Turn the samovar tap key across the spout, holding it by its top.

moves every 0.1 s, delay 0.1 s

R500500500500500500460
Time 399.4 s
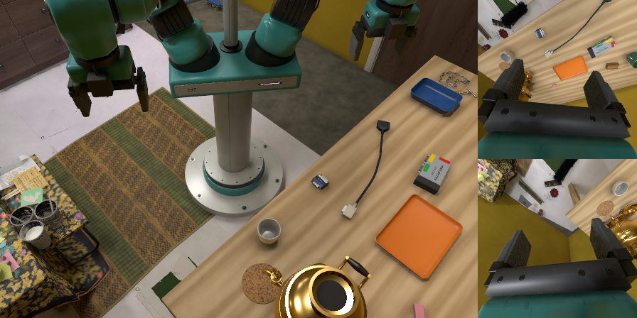C552 R446617371500600500599500513094 L578624421500600500599500513094

R508505495499498499460
R520512488497495499460
R531519481496493498460
R538523476495491497460
R541526473494490497462
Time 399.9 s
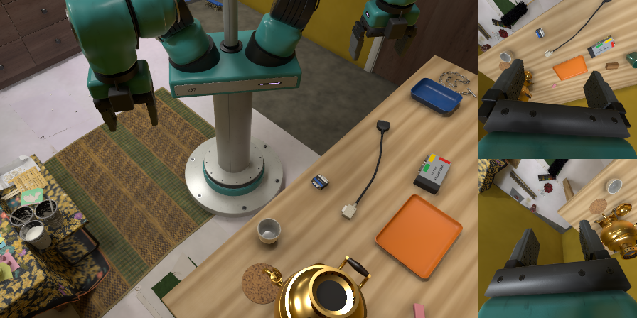C552 R456624365503600496598498521060 L578624421500600500599500513094

R542526473493490497500
R542526473494490497500
R542527473494490497500
R541527473493490497500
R541528473493490497500
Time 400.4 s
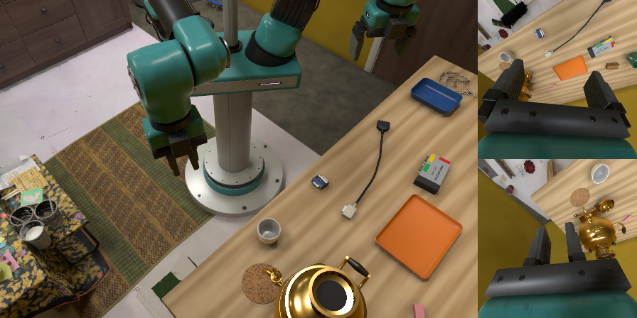C552 R479638351510598486592496540026 L578624421500600500599500513094

R541529474494490497500
R540530474494490497500
R539531474493490497500
R539532474493490497500
R538533474493490497500
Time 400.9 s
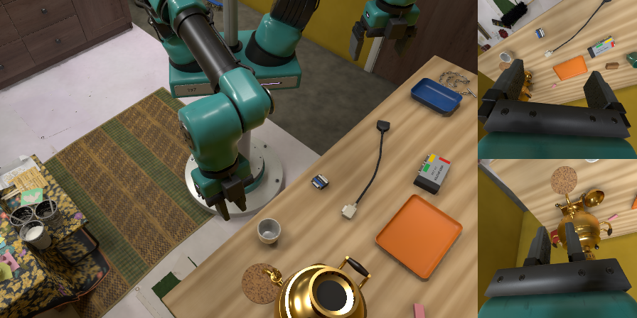C552 R501654337519596477582497557026 L578624421500600500599500513094

R536536475493490497500
R529535478494491497500
R522533482495492497500
R513522489496495498500
R505511495
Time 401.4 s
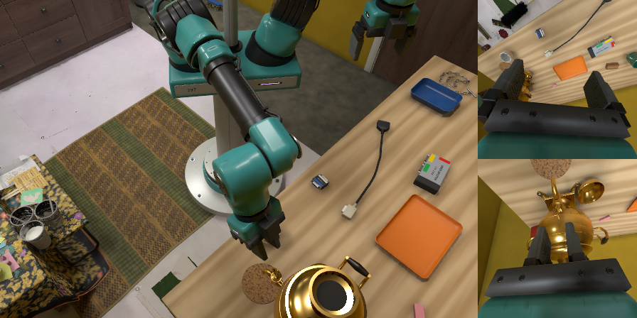C552 R517671326527592472572499569026 L578624421500600500599500513094

hold
hold
R501501500
R503512497
R506523494
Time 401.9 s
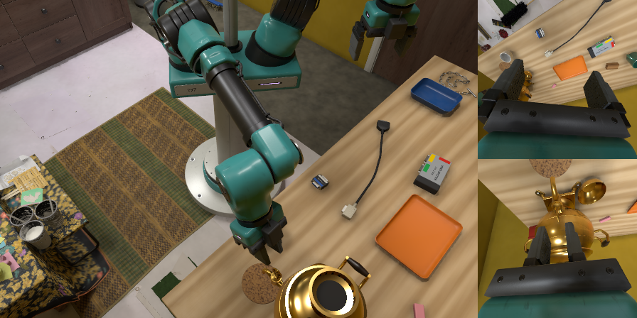C552 R518675325529591471571500570026 L578624421500600500599500513094

R507527493
R507523494500500500490
R505518495
R504512496
R502506498
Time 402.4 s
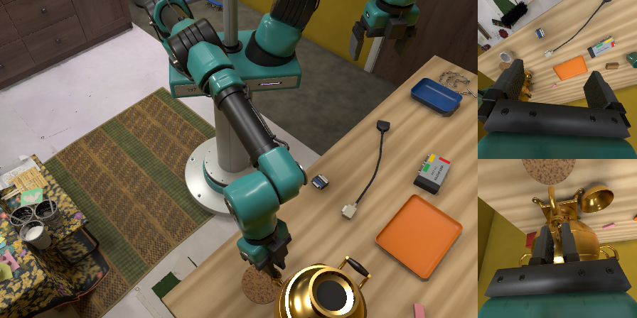C552 R521686322528591471571500571016 L578624421500600500599500513094

hold
hold
R500500500500500500484
hold
hold
hold
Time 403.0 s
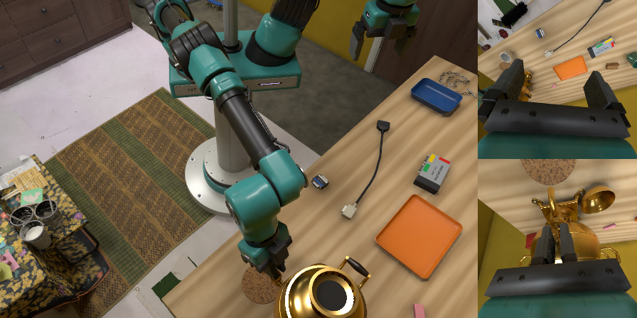C552 R522687322528591471571500570008 L578624421500600500599500513094

hold
hold
R500500500497490503500
R499500499494479507504
R499500498491471510500
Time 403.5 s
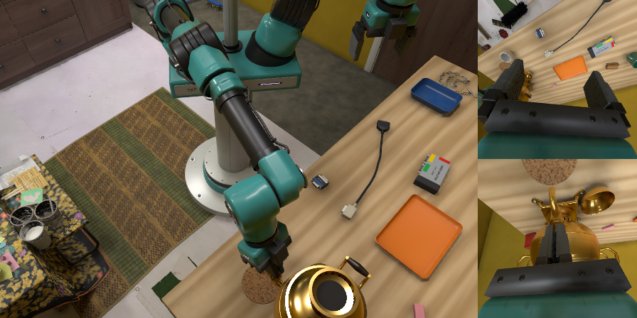C552 R522687321529591472567502574003 L578624421500600500599500513094

R499500498489466511504
R500499498488464511500
R500499498488464512504
R501499498488464512500
R501499499489464512504
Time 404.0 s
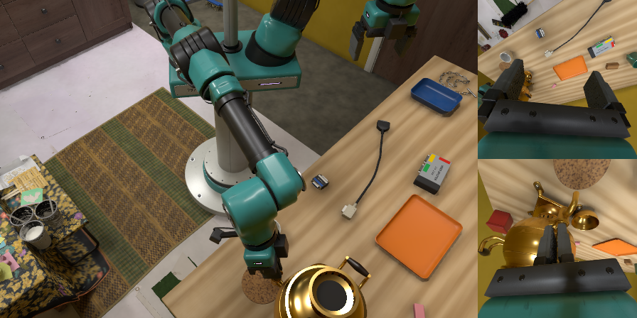C552 R521687320529591471510527596007 L578624421500600500599500513094

R502499499489463512500
R503499499489464512504
R503500500490468510500
R502500501492475507500
R502501502496485504500
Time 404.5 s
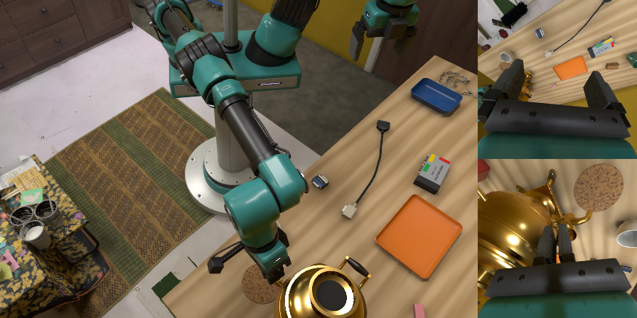C552 R521686318528591471446540574008 L578624421500600500599500513094

R501502502
hold
hold
R500502502500499500510
R500502502500499500508
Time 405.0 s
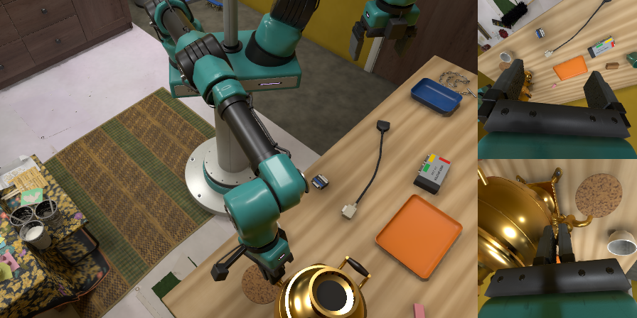C552 R522686318529591471436541565008 L578624421500600500599500513094

R500501501
hold
R499495501
R496487504
R492475508
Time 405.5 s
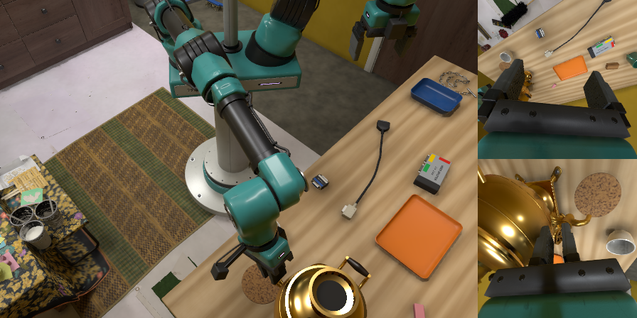C552 R521685319529591471435541564016 L578624421500600500599500513094

R489465511
R488458513500500500534
R487455514
R487458513
R490468511
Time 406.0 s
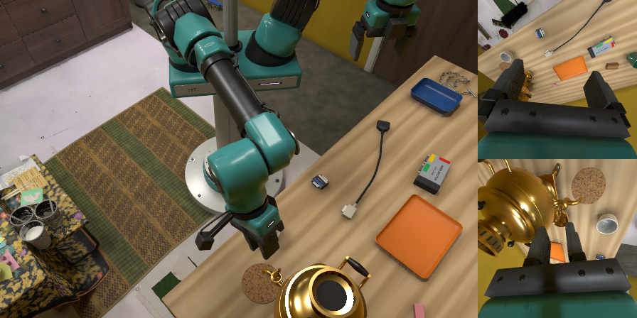C552 R515664325529591471436541564031 L578624421500600500599500513094

R493479507
R497491503
hold
hold
hold
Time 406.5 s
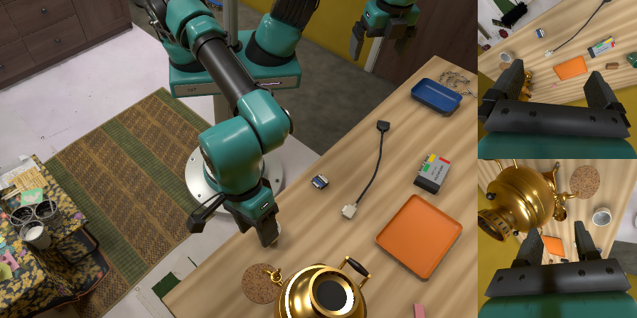C552 R512657328529591471435541564050 L578624421500600500599500513094

hold
hold
hold
hold
hold
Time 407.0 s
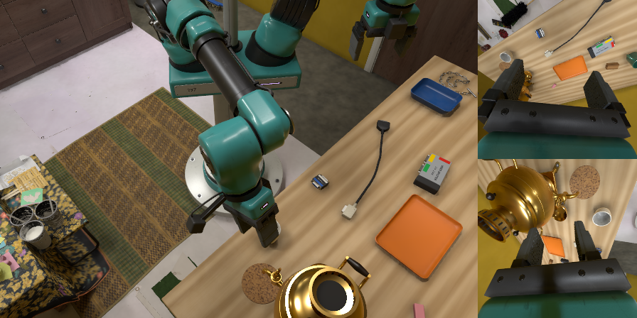C552 R512657328529591471435541564050 L578624421500600500599500513094

done
